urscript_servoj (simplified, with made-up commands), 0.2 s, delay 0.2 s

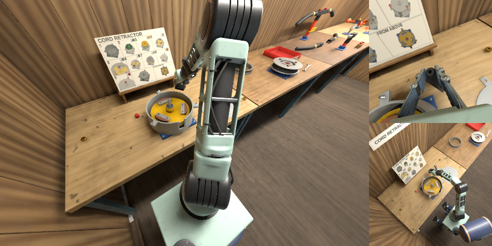R joints 41 30 16 103 59 9 -78, 652 -264 989, 70 -11 -71, -15 -99 0, 29. Torso joints 329. Base. Camera -15 95 1461, 54 -34 -77, -52 -85 0
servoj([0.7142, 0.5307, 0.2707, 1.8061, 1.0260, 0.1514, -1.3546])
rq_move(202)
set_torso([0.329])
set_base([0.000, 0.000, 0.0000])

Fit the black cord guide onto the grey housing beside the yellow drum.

servoj([0.7147, 0.5310, 0.2700, 1.8052, 1.0255, 0.1535, -1.3543])
rq_move(226)
set_base([-0.007, 0.028, 0.0016])
